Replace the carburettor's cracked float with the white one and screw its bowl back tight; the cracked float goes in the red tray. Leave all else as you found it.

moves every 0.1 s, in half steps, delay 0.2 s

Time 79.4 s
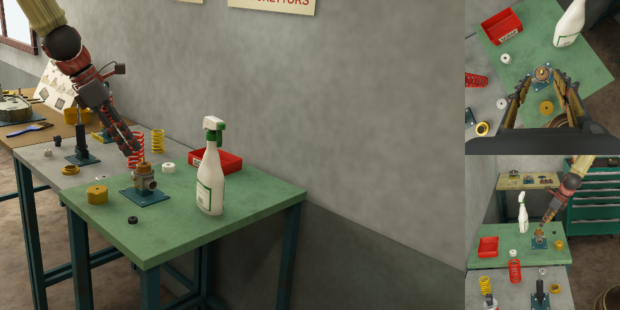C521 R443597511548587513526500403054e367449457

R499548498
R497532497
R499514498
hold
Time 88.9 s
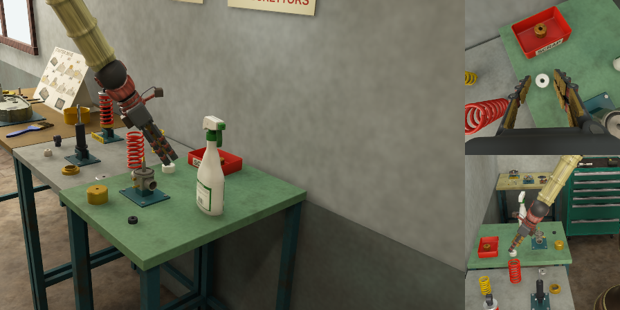C521 R457620553549585520537500407054e384478487

R499508496
hold
hold
R499496496500500500482
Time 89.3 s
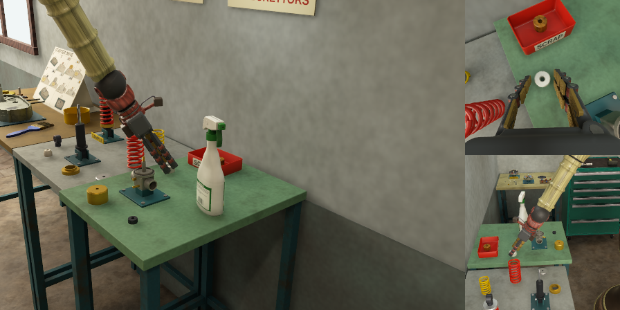C521 R457626553549585520537500407054e384483488

hold
R499498498
hold
hold
hold
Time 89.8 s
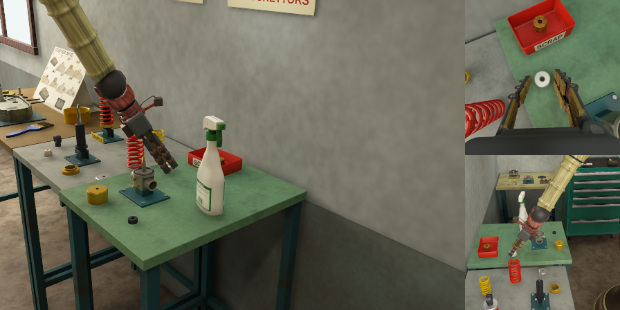C521 R457626553549585519537500407054e384483488

hold
R499496496
R499496496500500500497
hold
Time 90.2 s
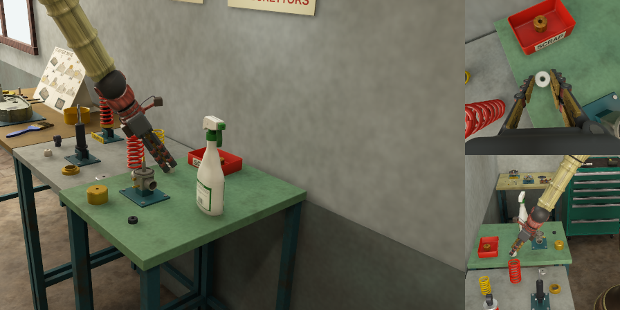C521 R457626553549585520537500407037e384483488

R499496498500500500496
R499496498500500500509
hold
hold
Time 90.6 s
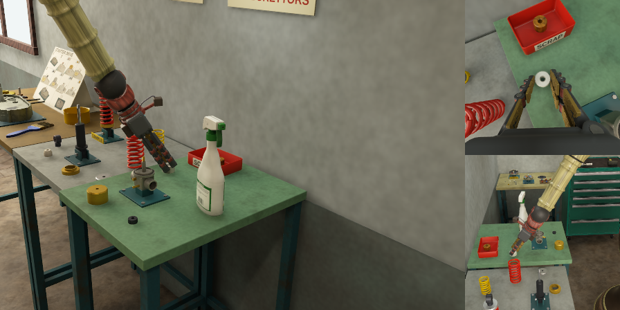C521 R457626553549585519537500407036e384483488

hold
hold
hold
R501482496
R499464496
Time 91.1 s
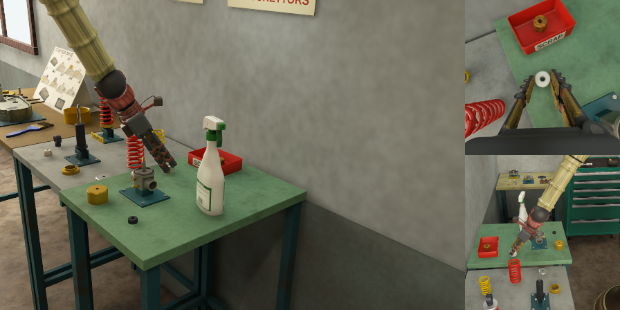C521 R457626553549585519537500407037e384483488

R499440498
R497424495
R499404494
R496398484
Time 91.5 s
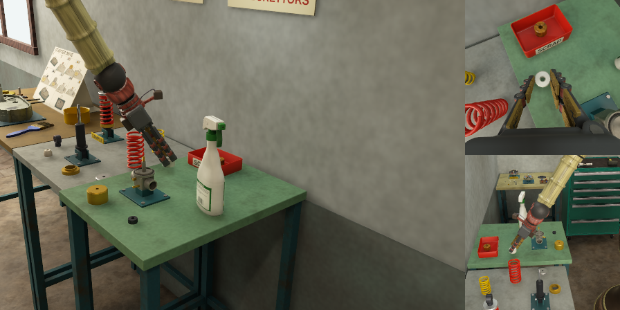C521 R457619553549585520537500407037e383478487

R491408461500502500500
R483426434500506500500
R479454410500508502500
R476480397500510502500
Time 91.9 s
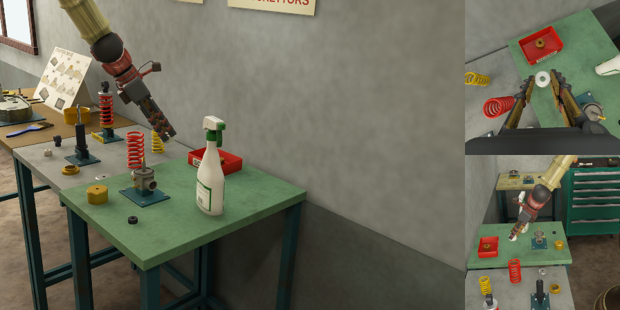C521 R456599550550585520536500407037e379461481

R475496391500512500500
R475498393498512500500
R476498404498510500500
R479502417498508501500
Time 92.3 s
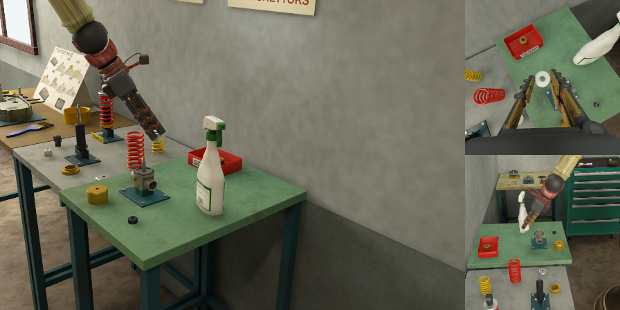C521 R451594530551585517530501405037e374452468

R487512445
R493520471500504500500
R498516489
R499504496500500500500
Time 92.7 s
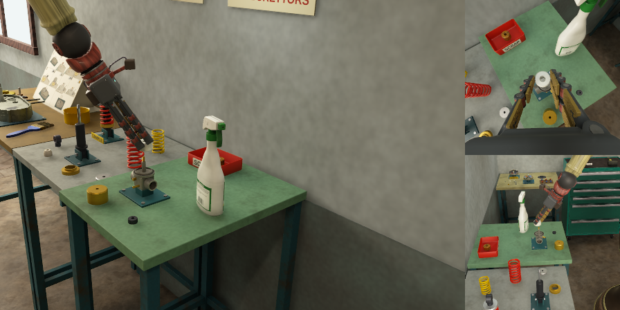C521 R447594513551585513525500403037e370450459

hold
hold
hold
hold
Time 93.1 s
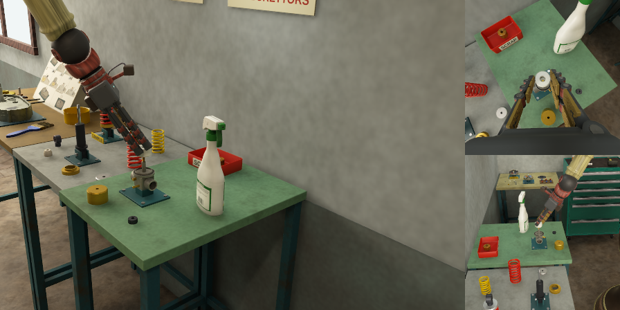C521 R447597512551585513524500403037e370452459

R499508498
R498522500
R499532498
R499532498
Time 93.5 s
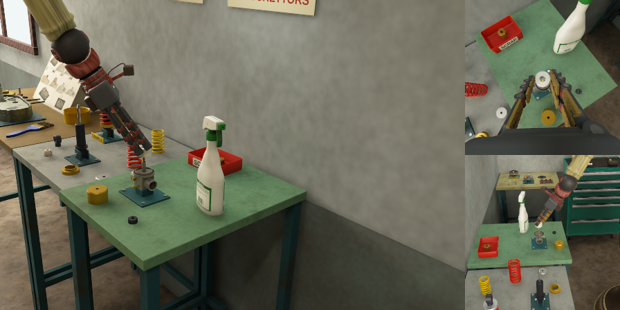C521 R447597512551585513524500403037e371452459

R499530498
R499526498
R499520496
R499514496
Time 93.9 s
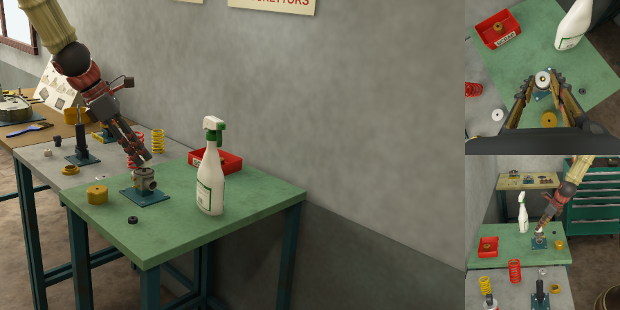C521 R447605512551585513524500403037e372458461

R500508498
hold
hold
R499500498500500500510
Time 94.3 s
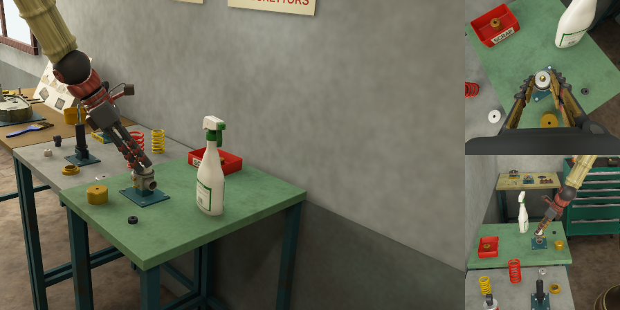C521 R447609512552585513524500403037e372462461

hold
hold
hold
hold
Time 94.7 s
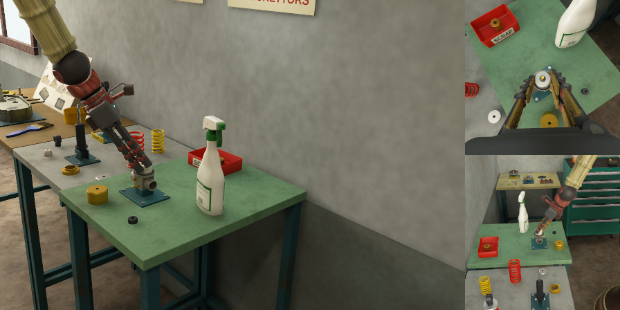C521 R447609512552585513524500403037e372462461

hold
hold
hold
R501490496
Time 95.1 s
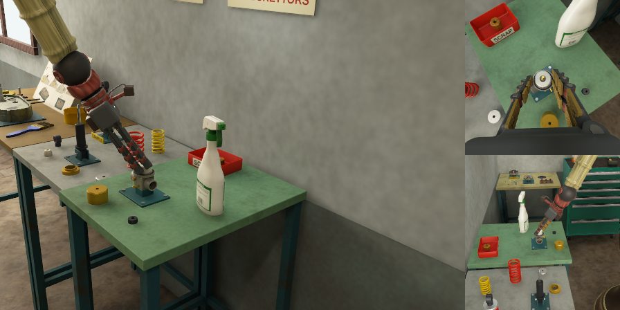C521 R447609512552585513524500403047e372462461

R500476498
R499456498
R497438497
R478440488500498502520
R446458476500496502500
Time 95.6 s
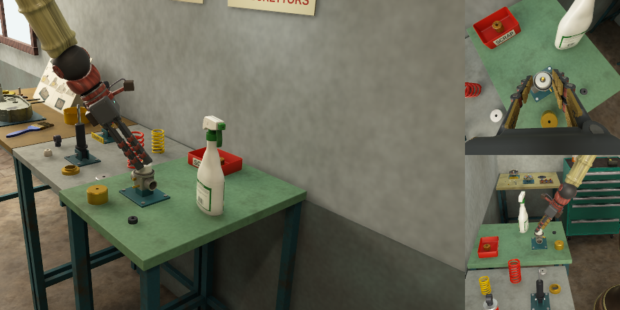C521 R447605512552585513524500403047e371458460

R420478466500494502500
R409494461500492502500
R412514464499494504500
R424536467499494504500
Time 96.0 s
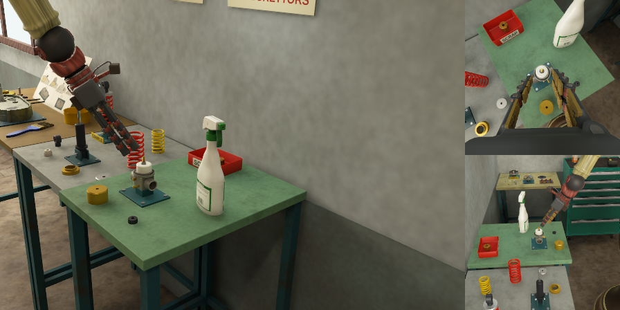C521 R437595508551585514527500404047e363449454

R446554476
R473564485500498502500
R491560494
R499546498
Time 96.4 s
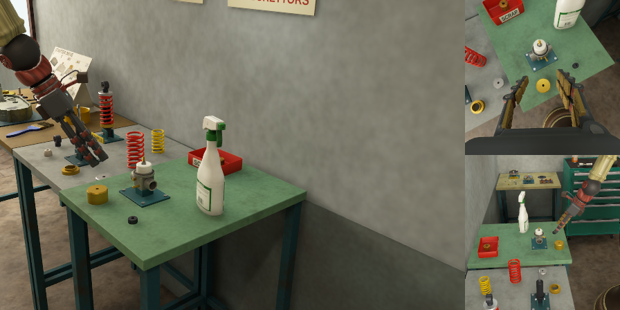C521 R421602502549586516531500405067e355452449

R499524498
R499506498
hold
hold
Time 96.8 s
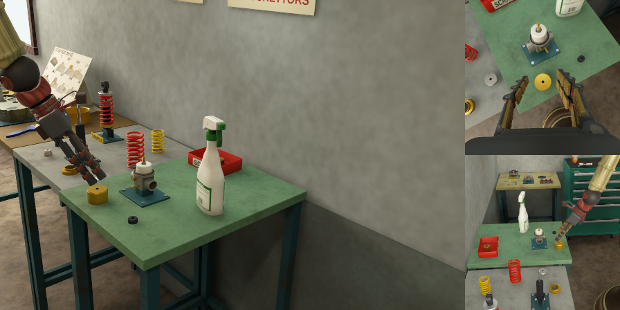C521 R420613502548586516531500405067e356461451

hold
hold
hold
R499510496
R499524496
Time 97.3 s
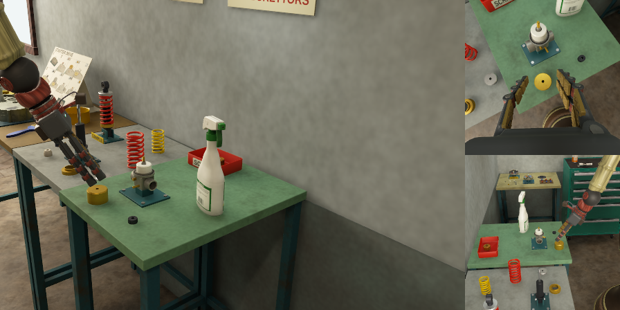C521 R420613502548586516531500405067e356461451

R499538496
R500544498
R500540498
R499530498
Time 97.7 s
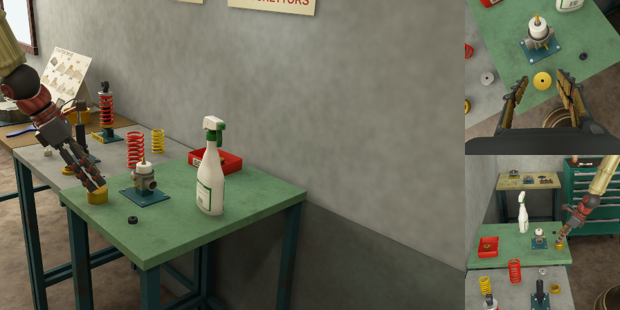C521 R420618502548586516531500405067e357466452

R499512498
R499502496
hold
R499498496500500500480
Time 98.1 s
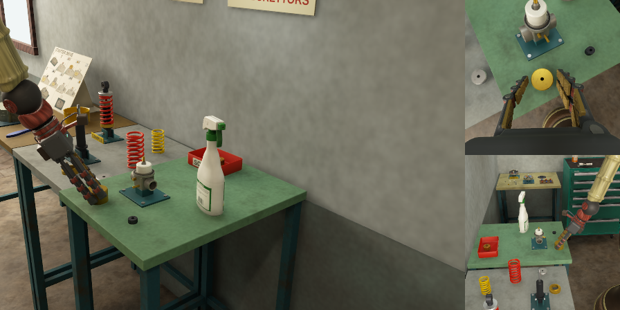C521 R419626501548586516531500405067e358472453

hold
hold
R500496498
hold
hold
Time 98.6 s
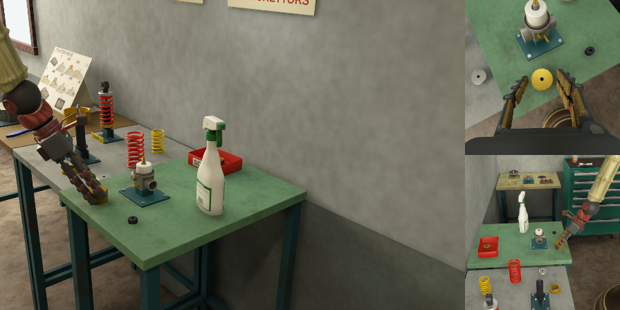C521 R420626501548586516531500405066e358472453

hold
hold
hold
R499496498500500500495
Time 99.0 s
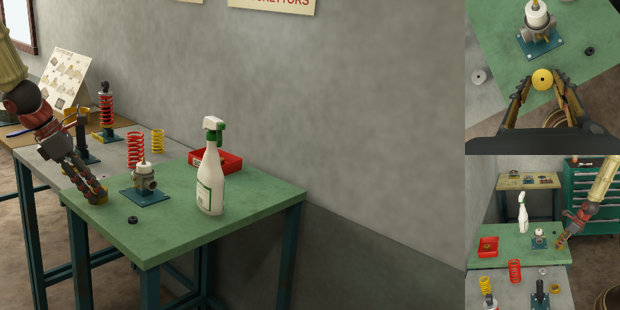C521 R420625501548586516531500405050e358472453

hold
hold
hold
hold
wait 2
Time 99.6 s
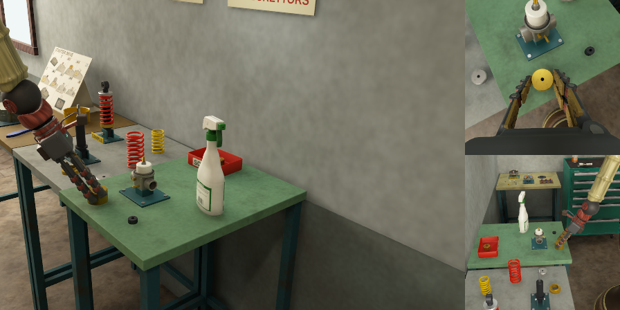C521 R419625501548586516531500405050e358472453

R500482498
R500464498
R500442498
R499426496
R502408499
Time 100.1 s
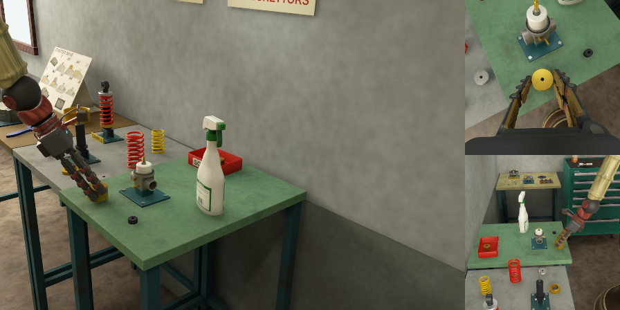C521 R420622502548586516532500405050e357469452

R510400500
R533408510500502500500
R557424520500504500500
R580454528500508502500
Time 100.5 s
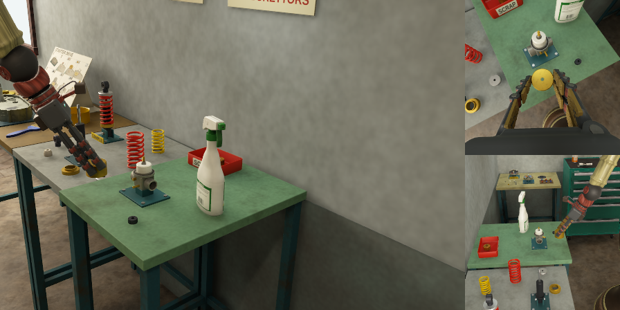C521 R420604502548586516532500405050e355454449

R593478533500508500500
R589494530500506498500
R574494526500506498500
R546502513
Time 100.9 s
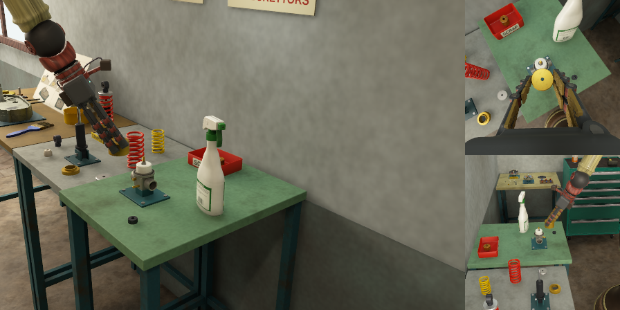C521 R436594508548587514527500404050e365446455

R523512508e526520521
R506510499e513518514
Re506510510
hold
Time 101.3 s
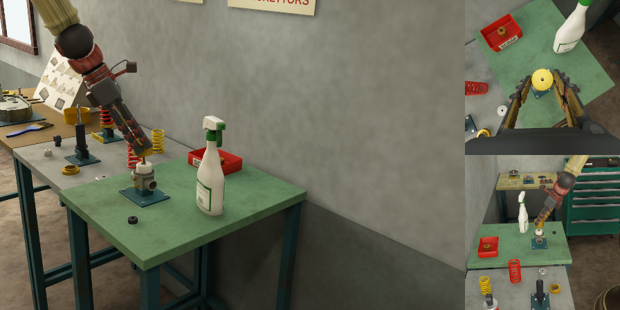C521 R447596512549587512525500403050e373449460

hold
R500498498
hold
hold
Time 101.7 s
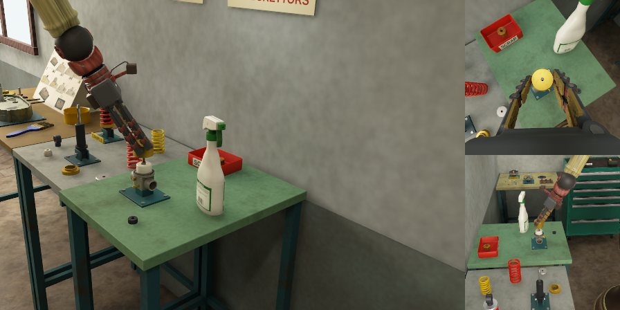C521 R447596512549586512525500403050e373449461

hold
R497508497
R497522497
R499532498
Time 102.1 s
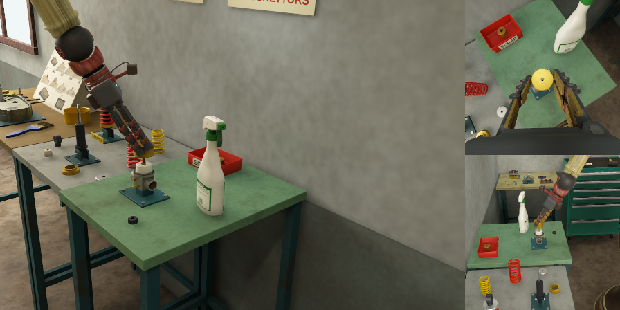C521 R448596512549586513525500403050e373449461

R500532498
R499530496
R499526496
R499520498
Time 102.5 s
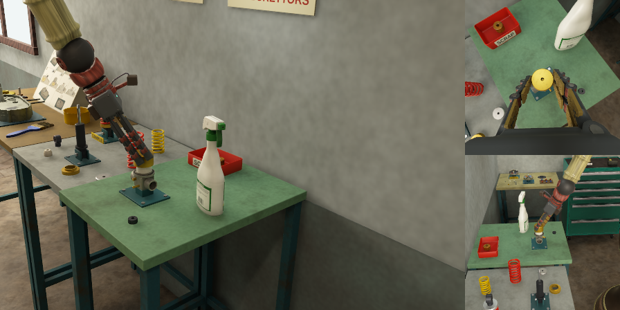C521 R447604512549586512525500403050e374455462

R499516498
R499506498
hold
hold
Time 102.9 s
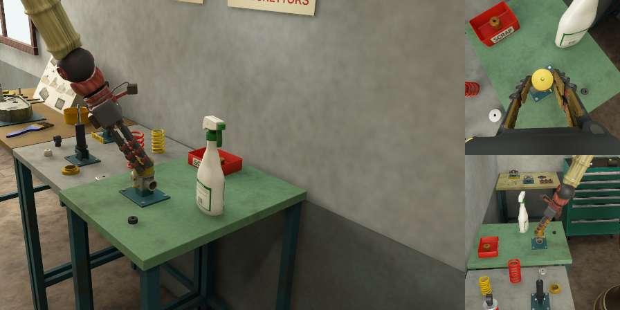C521 R447608512549586513525500403050e375459463

R499502496500500500510
R499502496500500500509
hold
hold
hold
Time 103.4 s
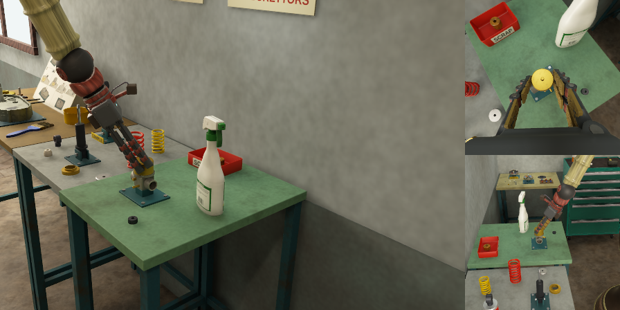C521 R447608512549586513525500403050e375460463

R500496498
R499492498
R499482498
R499468496
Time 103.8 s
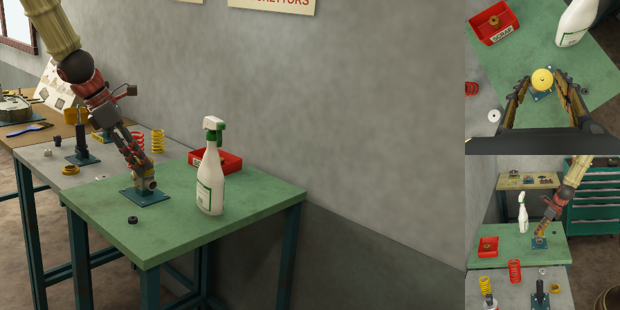C521 R447609512549586513525500403059e375460463

R501448496
R500438490499502504476
R501450471497504512500
R502472449497504520500
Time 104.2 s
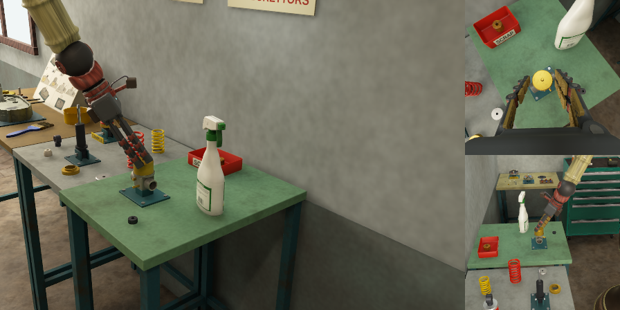C521 R447603512549586513525500403059e374455462

R504488441496504526500
R504494441494506525500
R502502443494506523500e545486493
R500504442494506523500
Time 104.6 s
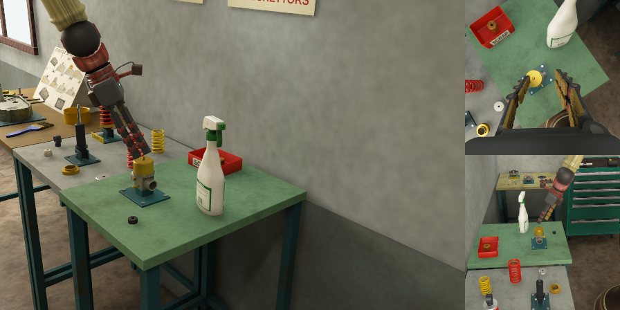C521 R448595504539592510522501402057e380442460

R499502438496506526500
R501506436495504528500
R504518433495504530500
R502534433495506530500
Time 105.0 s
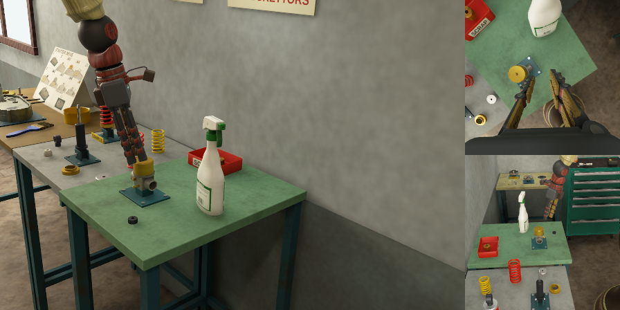C521 R448596492523597505517501402035e388439456

R501554447497506522500
R500570467497502514500
R498574485
R499570498
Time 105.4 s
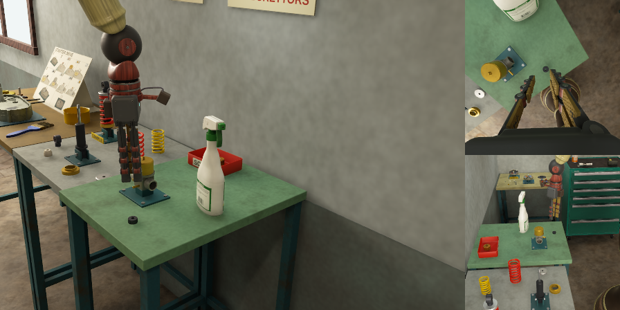C521 R449603479503600501513501401035e398445451

R496554499
R498534500
R498516500
R498502500
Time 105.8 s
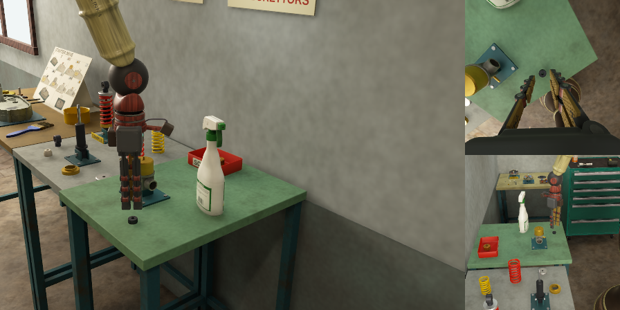C521 R449619477500600500513500401035e407456455

hold
hold
hold
hold
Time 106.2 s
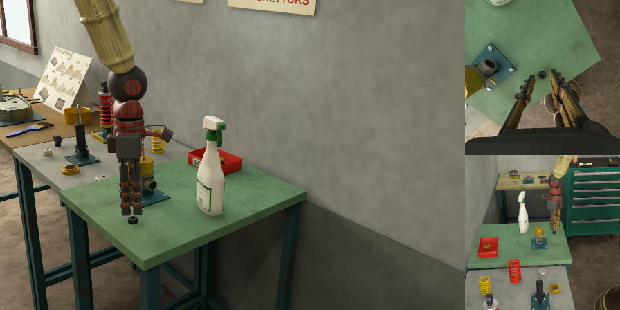C521 R449621477500600500513500401035e408457455

hold
R498498501
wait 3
R499510498
R499524498
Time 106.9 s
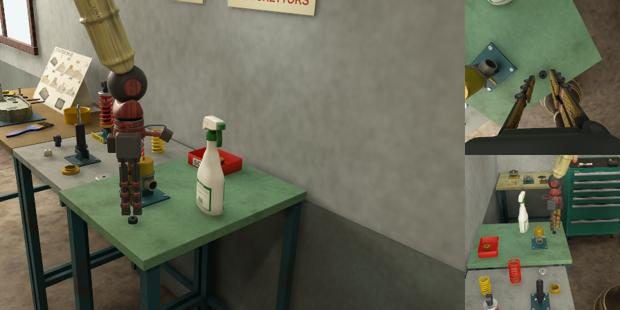C521 R449621477500600500513500401035e408457455

R498530500
R500526500
R498514500
hold
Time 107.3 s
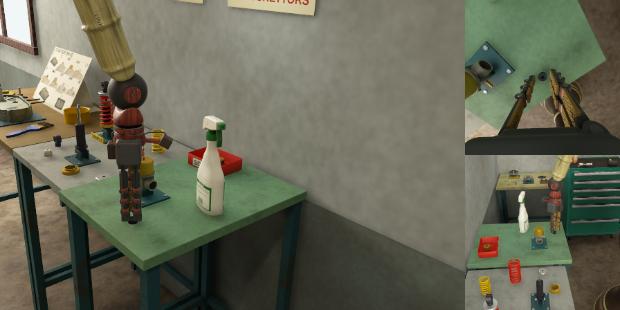C521 R449626477500600500513500401035e410461456

hold
R499496498500500500477
R498498500
R498498500
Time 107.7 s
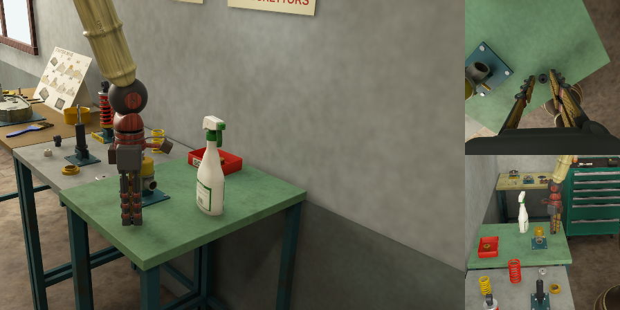C521 R449628477500600500513500401035e411462457

hold
hold
hold
hold
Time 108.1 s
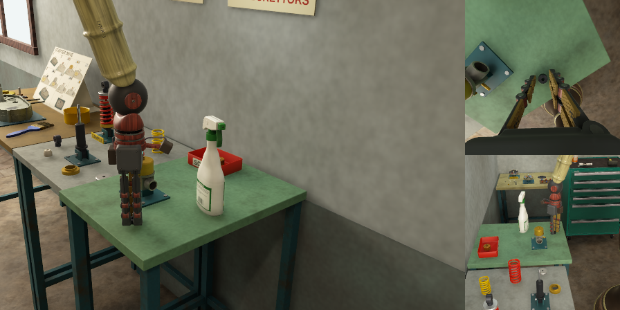C521 R449628477500600500513500401029e411463457

hold
hold
R498496500500500500490
hold
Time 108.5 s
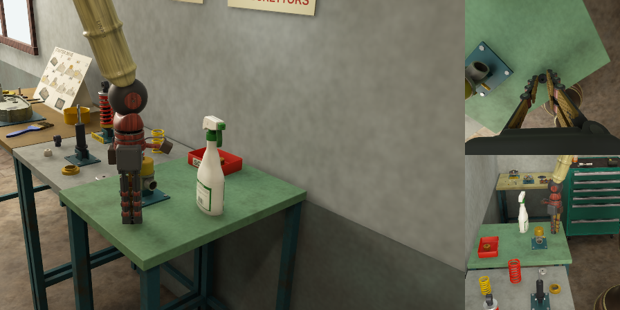C521 R449628477500600500513500401020e411463457

hold
hold
hold
hold
